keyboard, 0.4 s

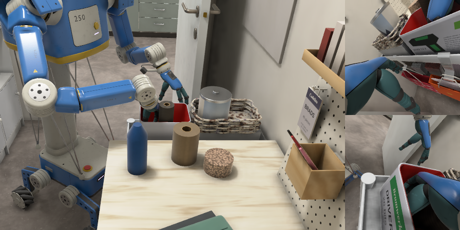R -42 710 1063, -14 99 -7, 62 14 77, 35, tips 15 22 125, 21 72 126, 4 72 126. L 40 696 1249, 0 100 0, -86 0 51, 96, tips 15 12 123, 21 -106 124, 4 -106 125. Base. Camera 1420, 3 52 85, 100 -6 0

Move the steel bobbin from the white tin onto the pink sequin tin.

R> f4 x1
